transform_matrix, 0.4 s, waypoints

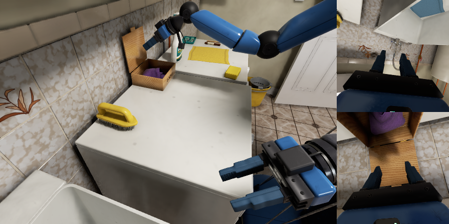R 826 -336 1034, 78 -11 -62, 14 99 0, 65. L 496 285 1022, 87 30 -39, -34 94 -3, 40. Base. Camera 575 443 1308, 16 -75 -65, -98 -21 0
right matrix: -0.615 0.140 0.776 0.826 0.084 0.990 -0.111 -0.336 -0.784 -0.003 -0.620 1.034; gripper: 0.065
left matrix: -0.360 -0.338 0.870 0.496 -0.162 0.941 0.299 0.285 -0.919 -0.033 -0.393 1.022; gripper: 0.040
base: 0.000 0.000 0.000

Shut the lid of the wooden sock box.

right matrix: -0.367 0.132 0.921 0.852 0.050 0.991 -0.122 -0.343 -0.929 0.001 -0.370 1.112
left matrix: -0.360 -0.338 0.870 0.496 -0.162 0.941 0.299 0.286 -0.919 -0.033 -0.393 1.022
